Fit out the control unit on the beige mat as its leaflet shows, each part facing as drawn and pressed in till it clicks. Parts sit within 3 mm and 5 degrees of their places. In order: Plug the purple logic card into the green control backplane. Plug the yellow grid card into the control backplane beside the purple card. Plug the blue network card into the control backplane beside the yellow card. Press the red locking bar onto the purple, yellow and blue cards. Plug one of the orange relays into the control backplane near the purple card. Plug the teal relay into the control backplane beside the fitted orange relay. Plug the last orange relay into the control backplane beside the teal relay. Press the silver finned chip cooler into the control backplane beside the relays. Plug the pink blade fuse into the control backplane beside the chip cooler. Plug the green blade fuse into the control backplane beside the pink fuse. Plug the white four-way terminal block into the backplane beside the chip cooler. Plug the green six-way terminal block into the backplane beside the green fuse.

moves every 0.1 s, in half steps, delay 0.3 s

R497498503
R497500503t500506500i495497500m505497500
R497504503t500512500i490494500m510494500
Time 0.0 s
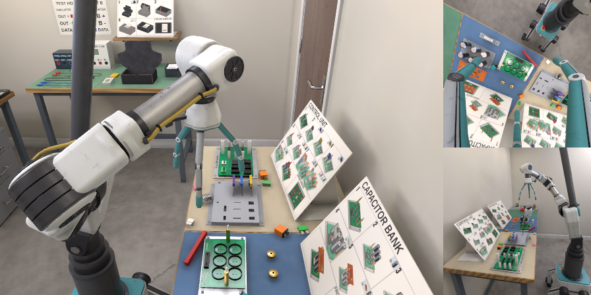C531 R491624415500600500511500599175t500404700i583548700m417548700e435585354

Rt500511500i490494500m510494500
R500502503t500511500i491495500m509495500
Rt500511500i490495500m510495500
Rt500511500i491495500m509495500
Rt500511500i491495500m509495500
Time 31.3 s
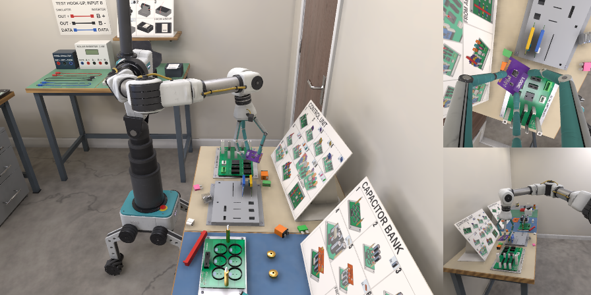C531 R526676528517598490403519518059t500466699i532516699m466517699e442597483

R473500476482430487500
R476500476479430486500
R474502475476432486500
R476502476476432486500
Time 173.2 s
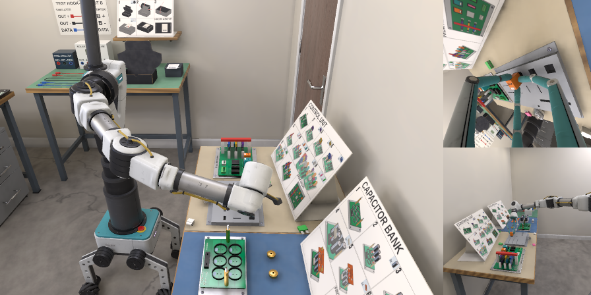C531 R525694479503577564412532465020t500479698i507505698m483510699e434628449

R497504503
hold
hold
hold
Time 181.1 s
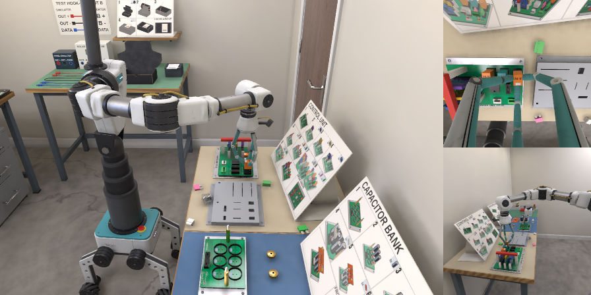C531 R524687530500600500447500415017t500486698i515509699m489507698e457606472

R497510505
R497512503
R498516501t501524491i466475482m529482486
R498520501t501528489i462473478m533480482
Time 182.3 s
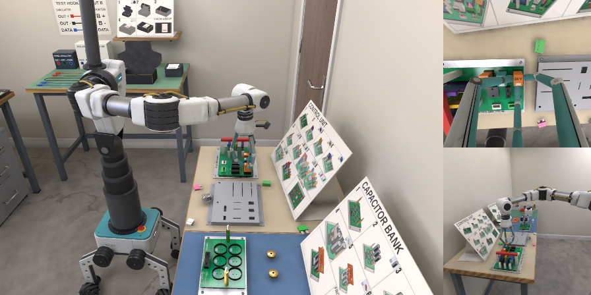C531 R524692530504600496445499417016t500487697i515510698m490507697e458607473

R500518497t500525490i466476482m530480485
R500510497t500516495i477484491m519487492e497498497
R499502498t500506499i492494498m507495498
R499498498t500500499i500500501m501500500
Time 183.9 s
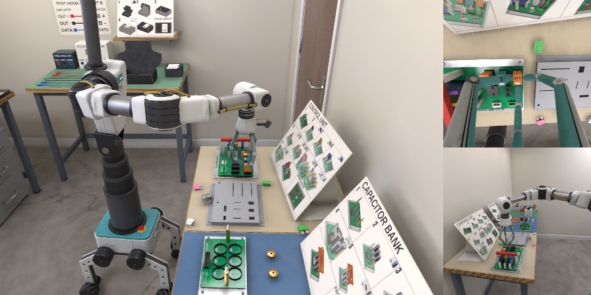C531 R524687530503600495444497417024t500483697i517514699m487511697e457604473

R424486438493564495500t500490502m490503502
R411492425495562494500t500495501m495502501
R406500419495560494500t500498501i502500500e422492422
R404504416495558494500m498501500
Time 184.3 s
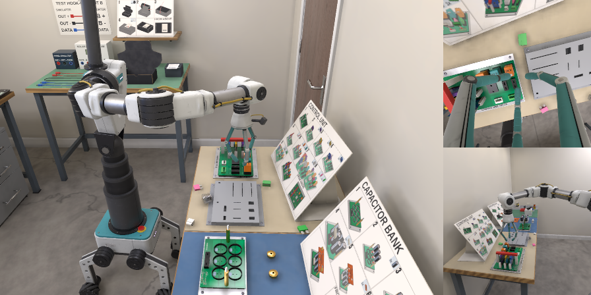C531 R516683523504600491421498438042t500473699i524515699m477514699e452600466

R402510417495558494500t500499500m499500500
R402514417497558493500
R409522419495560491500
R418526427495562491500
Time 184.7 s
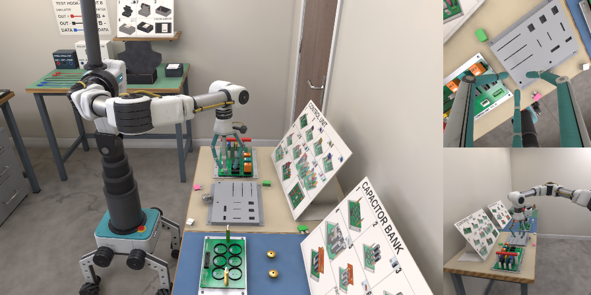C531 R502683510505599488406500465046t500471700i526515700m475515699e441599456

R438528445495558491500
R460528466497552493500
R478522482498536494500
R491512495497520497500
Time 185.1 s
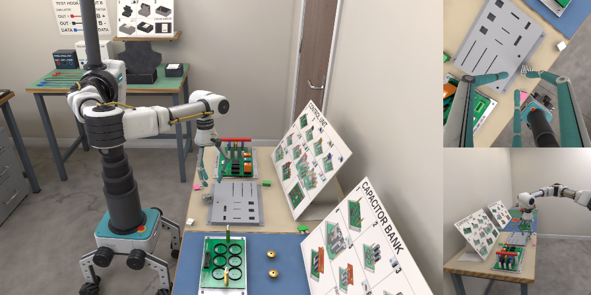C531 R487687496505599484400505500047t500470699i526515700m474515699e425602445

R497502500499508498500
hold
hold
hold
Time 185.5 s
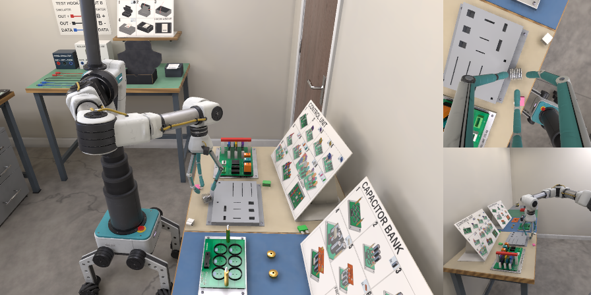C531 R483691493505598482402509520047t500470699i526515700m474515699e420605442

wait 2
R499500498512494506500
R502504496526490510500
R502512493530488509500
R502520493526490507500
R502526499
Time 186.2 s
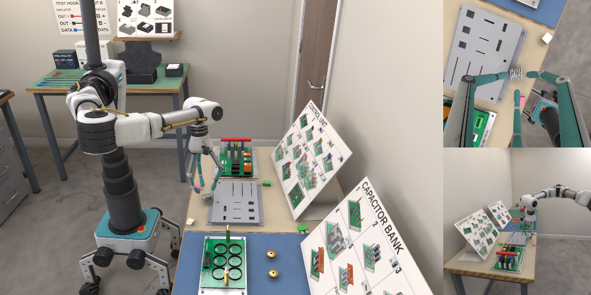C531 R484691493505598483402508520047t500470699i526515700m474515699e420605442

R501532502e495508497
R500526503
R500516503t500502500i498498500m502499500
R497504503500500500500t500508500i493495500m507496500
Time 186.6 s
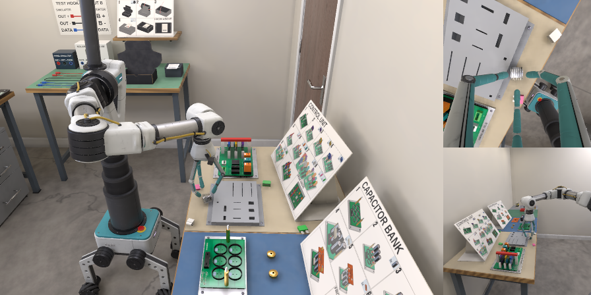C531 R484694492500600499401500515047t500470699i526515700m474515699e415609439

R497500503t500501500i498499500m502499500
Rt500506499i492496498m508495498
Rt500504500i496498500m503498500
Rt500504501m503498501
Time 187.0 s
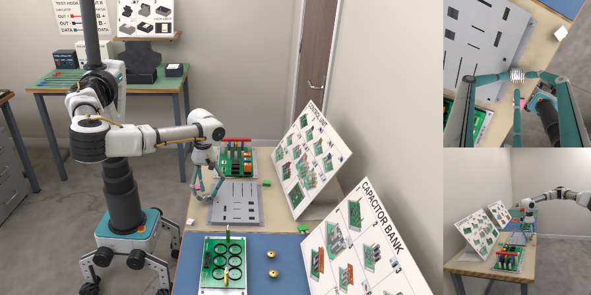C531 R484698493500600499401500514040t500474699i523513700m477513699e415609439

Rt500501500i498498500m500500501
Rt500506498i491493497m507496498
Rt500511496i485490494m513492495
Rt500512496i484489494m513492495
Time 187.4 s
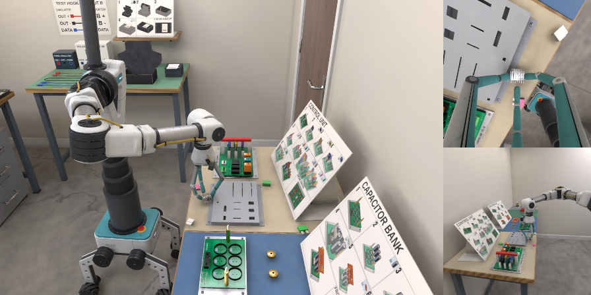C531 R484698493500600500401500514031t500477700i519512700m482510699e415609439

Rt500514496i485485494m510494496
Ri486484494m508496497
Rt500510498i492487497m503499500
Rt500509498i492486497
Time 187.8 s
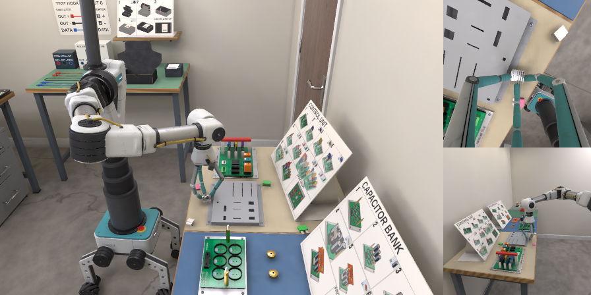C531 R484698493500600500401500514022t500479698i515513699m491505696e415609439

Ri492486496m503499499
Ri491486496
hold
R500484503
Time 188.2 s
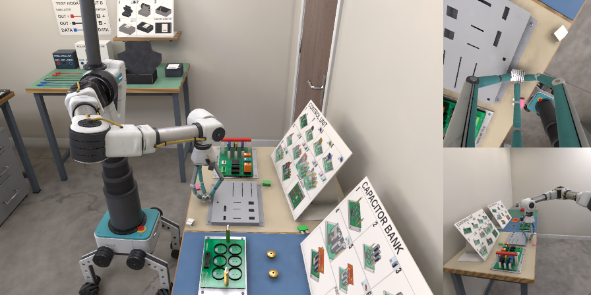C531 R484698493500600500401500514022t500479699i516513699m491505697e415609439

R500460503t500510497i491485495
R503446510500488500500
R507448525500470500500m502500499
R520460550500452500500
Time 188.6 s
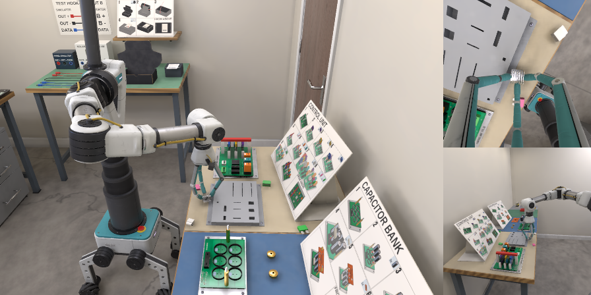C531 R484698493500600500401500514022t500478699i517512699m491505697e415609439

R535470582500442500500
R547478606500440500500t500512497i489485495m501499500e589476549
R554484621500442500500i489484494m502498500
R555490625500446500500i488484494
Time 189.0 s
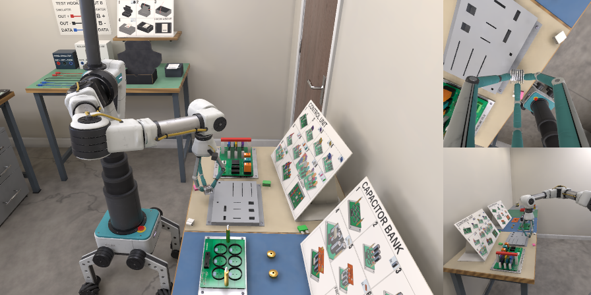C531 R485690496500600500400500501022t500478699i517512699m492506696e418607440

R555496625502450499500
R555500625502450499500i488483494
R554502624502450499500m503498499e590502586
R554506621502446499500e583504587
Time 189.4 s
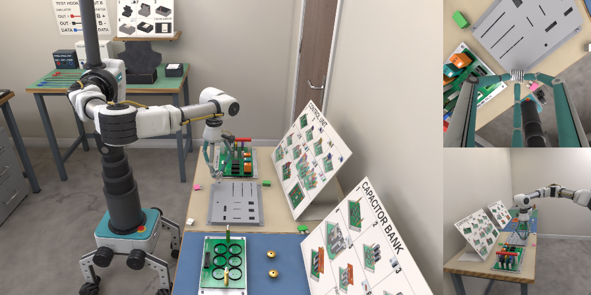C531 R496687517499600499407499463022t500478699i517511699m492505697e439603454

R551512613502440499500t500513497e576506591
R543516594502440499500t500513496i487483493
R527518565502448499500t500514496
R512518537502462499500i486482493
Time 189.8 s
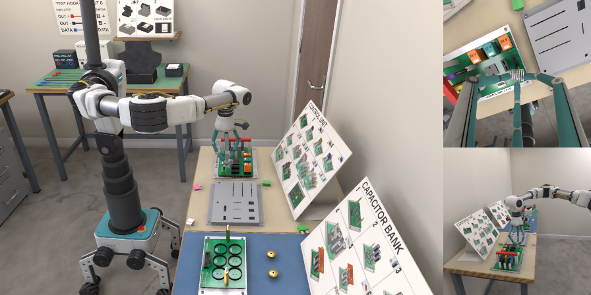C531 R504688535499600500420499440022t500478699i518511699m492505697e452603466

hold
Rm504498499
R498498501500498497500
hold
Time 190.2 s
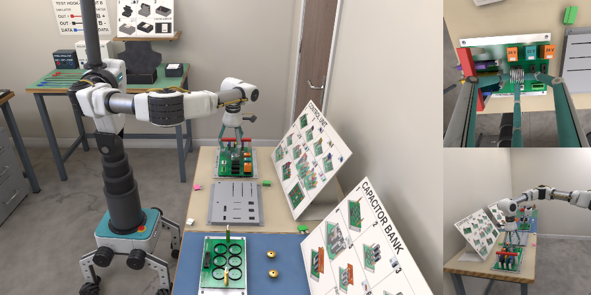C531 R511691548499600500443500418022t500478699i518511699m492505697e460604477

hold
Rm502498499
hold
hold
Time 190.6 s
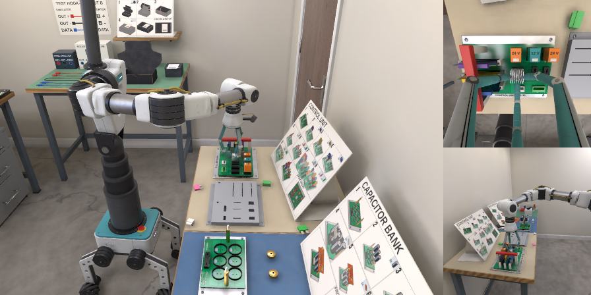C531 R511692549500600501446501416022t500478699i518511699m492505697e460605477

R498496501498500501500
hold
hold
R497498503
hold
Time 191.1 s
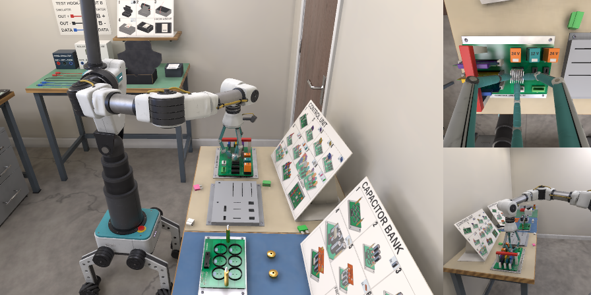C531 R511692549500600500446500416022t500478699i518511699m492505697e460605477

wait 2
R498500501500496497500
R497504500499494496500
R497506500t501514496i486483493m501498499
R497508500499496498500
R498508501
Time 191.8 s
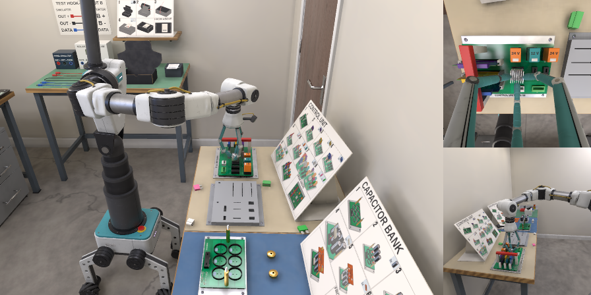C531 R511692549500600500447500415022t500478699i518511699m492505697e460605477

R498508501
hold
hold
hold
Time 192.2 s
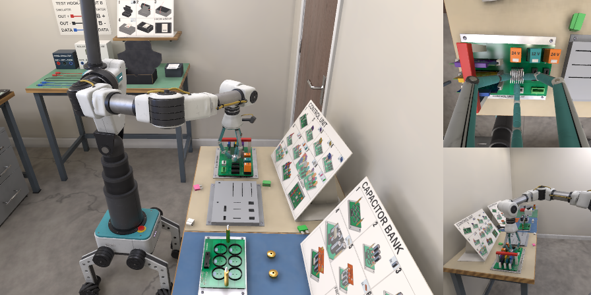C531 R511693548501600500449500414022t500478699i517511699m491505697e460605476

R497500503t501511497i488488495m501499499
Rt500504499i496495499m501500500
Rt500499500i501500500m499500500
Rt500499500i501500500m499500500
R498500501t500498500i501500500m498501500
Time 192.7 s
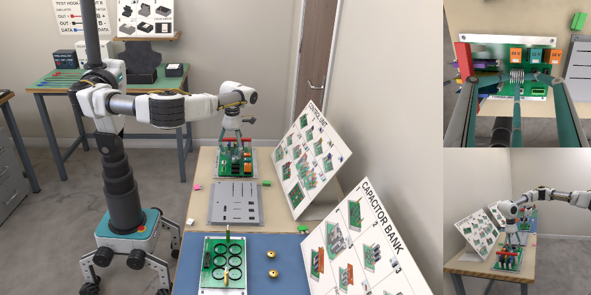C531 R511694548501600500449501414022t500478699i517511699m491505697e460606476

Rt500498500i502500500m497502500
Rt500494500i505502500m493504501
Ri505502500m489507502
R498494501t500498500m490506502
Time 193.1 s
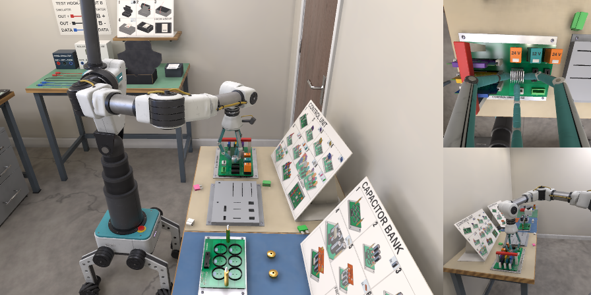C531 R511694548501600500449500414028t500475699i520513700m489506697e460606476

R498484501t500501500i501500500m493504501
R498472501
R498462504
R498462504500498500500m499501500
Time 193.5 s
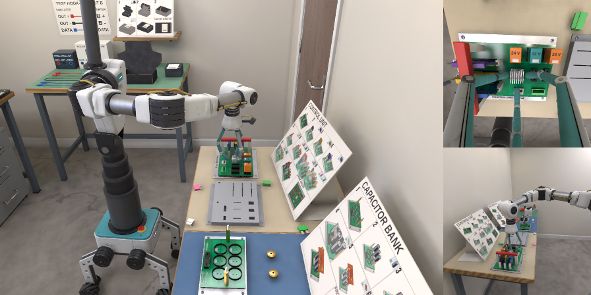C531 R511694548501600500449500414042t500471699i524515700m478512699e460606476

R498470504500490500500
R501480502500482500500t500504501i496497500m503498501
R504486502500474500500t500504500m504498500
R506492501498468501500t500505500i495497500m504498500
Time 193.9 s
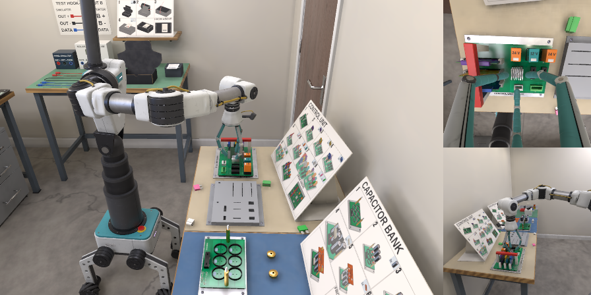C531 R511689548501600500450501414044t500472699i525514700m476514699e460604476

R507496502498466501500t500506500i495498500m505497500
R507500502498466501500i495498500
R507504502500466500500t500505500i495497500m504497500
R507506502500468500500t500506500i495497500m505497500
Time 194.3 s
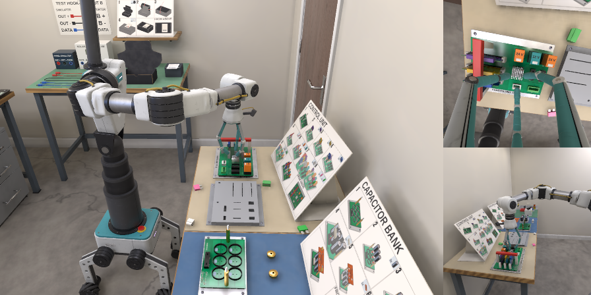C531 R512687548501600500466500406031t500478700i519511700m481511699e460603477

R505508503500470500500t500505500i495497500
R504508502500474500500t500505500i495497500m505498500
R501508502500478500500t500505500i495497500m505498500
R498506501500484500500t500505500i495497500m505497500
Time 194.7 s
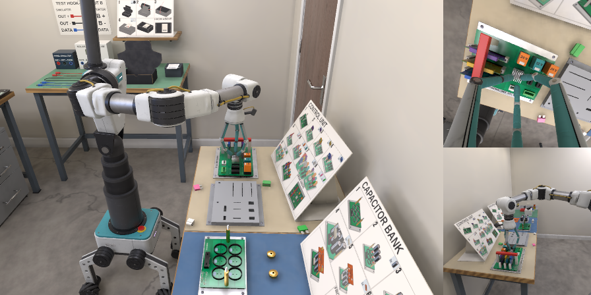C531 R513688548501600500483500401018t500485700i513508700m486508700e460604477

Rt500505500i495497500m504497500
Rt500505500i495497500m504497500
Rt500505500m505497500
Rt500502499i497498499m502499499
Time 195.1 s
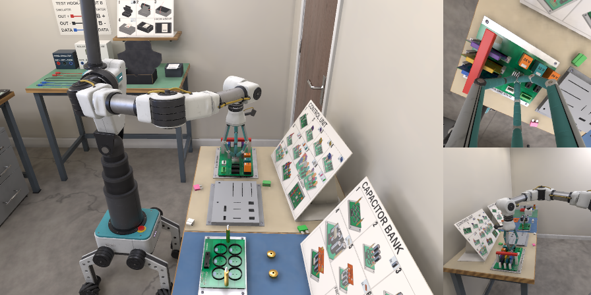C531 R514690548500600500496500400002t500492700i506503700m493504700e461606477

Rt500506498i492495497m507496497
Rm507496497
Rt500506498i492495497
hold
R500498503
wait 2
R497506503
R497516503501500502500i493496497
R497522503
